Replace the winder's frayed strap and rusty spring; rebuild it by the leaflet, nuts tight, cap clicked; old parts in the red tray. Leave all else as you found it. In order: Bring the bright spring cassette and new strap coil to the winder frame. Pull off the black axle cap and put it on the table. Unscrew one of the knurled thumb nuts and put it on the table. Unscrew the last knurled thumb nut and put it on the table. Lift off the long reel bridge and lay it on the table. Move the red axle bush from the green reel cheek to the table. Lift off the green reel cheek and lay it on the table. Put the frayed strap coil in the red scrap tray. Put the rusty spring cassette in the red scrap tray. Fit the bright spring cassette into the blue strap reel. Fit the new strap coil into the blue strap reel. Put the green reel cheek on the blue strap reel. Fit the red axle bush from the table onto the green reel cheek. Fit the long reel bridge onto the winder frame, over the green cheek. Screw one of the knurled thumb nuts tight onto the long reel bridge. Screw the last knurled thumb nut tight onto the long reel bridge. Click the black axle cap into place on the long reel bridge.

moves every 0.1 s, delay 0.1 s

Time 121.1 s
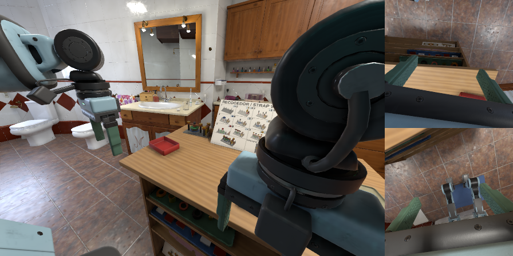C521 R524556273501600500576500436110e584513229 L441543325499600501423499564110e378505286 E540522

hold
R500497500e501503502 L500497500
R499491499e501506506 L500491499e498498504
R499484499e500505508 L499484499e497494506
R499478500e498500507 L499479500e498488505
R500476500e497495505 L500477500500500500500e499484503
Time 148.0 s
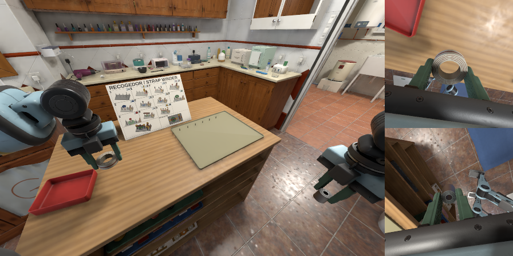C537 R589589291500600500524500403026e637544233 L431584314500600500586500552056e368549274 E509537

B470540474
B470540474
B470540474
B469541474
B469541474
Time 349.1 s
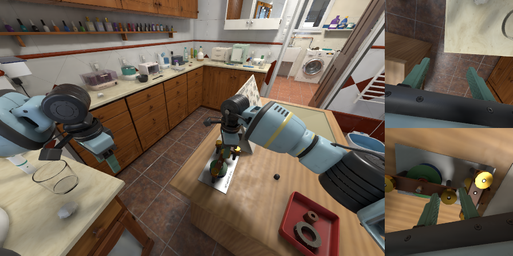C537 R534604342500600500496500600036e582560283 L430586313500600501413500549069e367549273 E509537

R500500500501442501500
R499500500501443501500
R500500500500444500500
R500500500500444500500
R500500500501444500500
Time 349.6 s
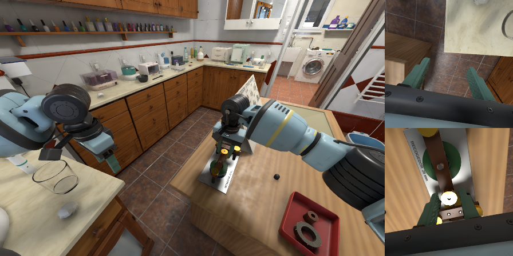C537 R534604342500600500409500542036e583557284 L430586313500600501413500549069e367549273 E509537

R500500500501444500500
R500500500500445500500
R500500500500445500500
R500500500500444500500
R500499500501443500500
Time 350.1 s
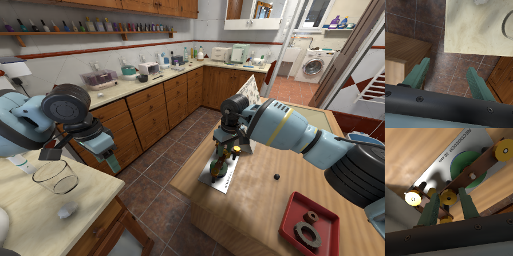C537 R534604342500600500419500441036e583555284 L430586313500600501413500549069e367549273 E509537

R500499500501443500500
R501500500500442500500
R501501500500441500500
R500500500500442500500
R500500500500444500500
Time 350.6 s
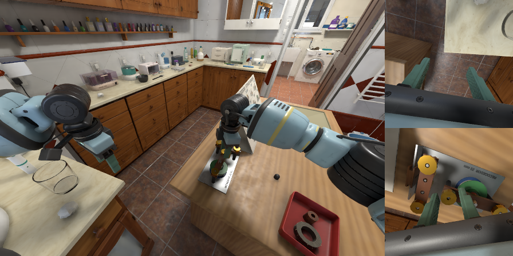C537 R534604342501600500517500401036e583553284 L430586313500600501413500549069e368549273 E509537

R500500501500444500500
R500500501500444500500
R500500500500445500500
R500500500500445500500
R500500500500460500484
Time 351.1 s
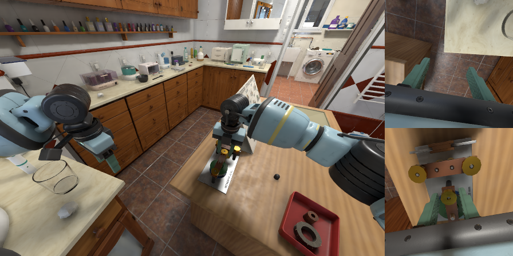C537 R534604342500600500595500467036e583552284 L430586313500600501413500549069e367549273 E509537

R500500500500500500500
R500500500500534500500
R500500500500550500500
R500500500500555500500
R500500500500556500500
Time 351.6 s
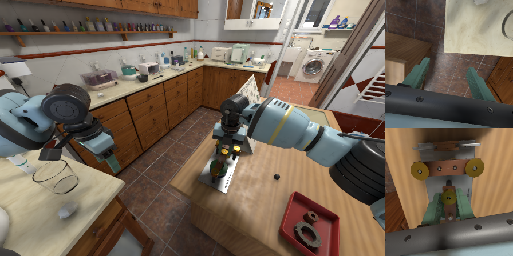C537 R534604342500600500590500457027e583552284 L430586313500600501413500549069e368549273 E509537

R500500500500556500490
R500500500499557500500
R500500500499558500500
R500500500500558500500
R500500500500558500500
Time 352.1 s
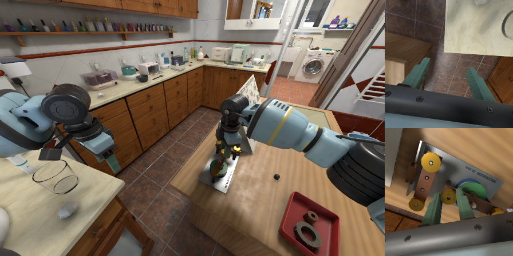C537 R534604342500600500504500400027e583554284 L430586313500600501413500549069e367549273 E509537

R500500500499558500500
R500500500499557500500
R500500500500556500500
R500500499500555500500
R500500499499555501500
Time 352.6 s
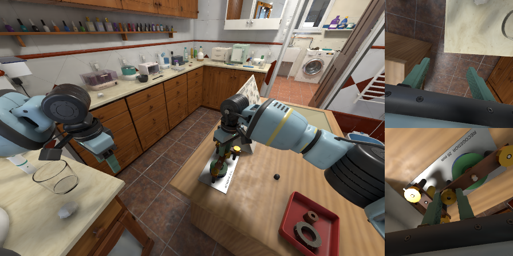C537 R534604342500600500413500451027e583555284 L430586313500600501413500549069e368549273 E509537

R500500500499556501500
R500500500500556500500
R500500500500556500500
R500500500500557500500
R500500500500557500500
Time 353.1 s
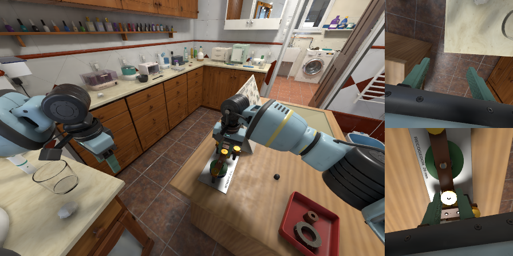C537 R534604342500600500415500552027e583557283 L430586313500600501413500549069e367549273 E509537

R500500500499558500500
R500500500499559500500
R500500500500559500500
R500500499500557500500
R500500499499541500500
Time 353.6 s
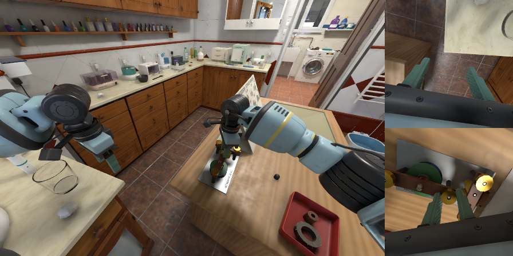C537 R534604342500600501509499600027e582560283 L430586313500600501413500549069e368549273 E509537

R500500500499517500500
hold
hold
R500500499500481500510
R500500499500460501509
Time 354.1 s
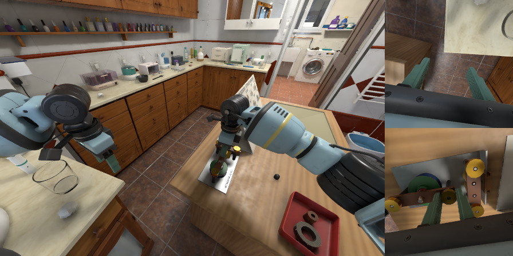C537 R534604342500600501545499590027e582561283 L430586313500600501413500549069e367549273 E509537

R500500500500449501500
R500500501500444500500
R500500500500442500500
R500500500501442500500
R500500500501443500500
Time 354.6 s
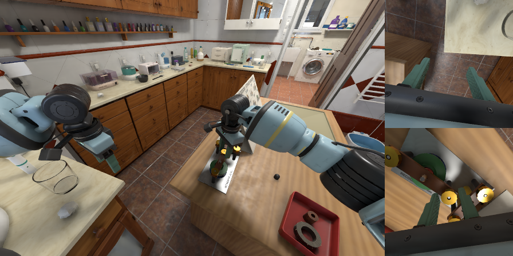C537 R534604342500600500453500589036e582559283 L430586313500600501413500549069e368549273 E509537

R500500500500444500500
R500500500500444500500
R500499500501444500500
R500500500501444500500
R500500500500444500500
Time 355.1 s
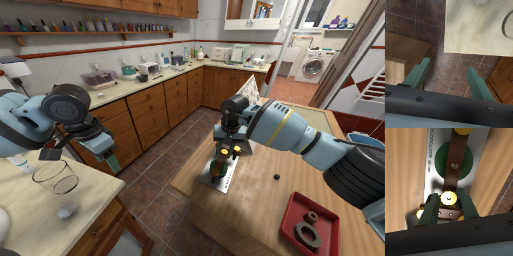C537 R534604342500600500400500501036e583556284 L430586313500600501413500549069e368549273 E509537

R500500500500445500500
R500500500500445500500
R501500500500443500500
R500500500500442500500
R500500500500442500500
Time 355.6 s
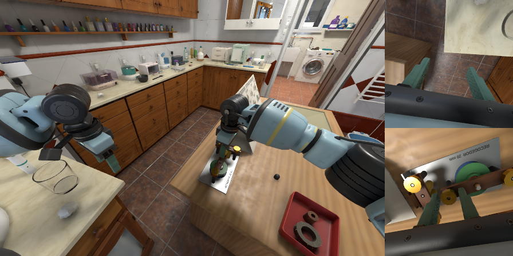C537 R534604342500600500452500412036e583554284 L430586313500600501413500549069e367549273 E509537

R500500500500442501500
R500500500500442501500
R500500500501443500500
R500500500501444500500
R501500500500445500500
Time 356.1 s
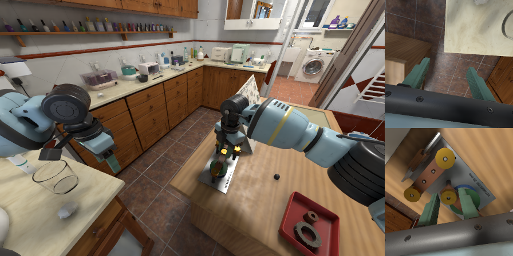C537 R534604342500600500557500418036e583553284 L430586313500600501413500549069e367549273 E509537

R501499501500445500500
R500499501500444500500
R500500500500460500485
R499501500500500500500
R500500500500535500500
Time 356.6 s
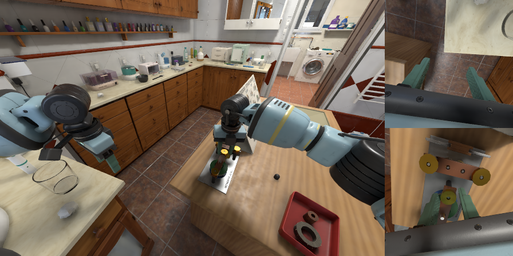C537 R534604342500600500600500500035e584552284 L430586313500600501413500549069e367549273 E509537

R500500500500551500500
R500500500500555500500
R500500500500555500500
R500500500499556500490
R500500500499557500500
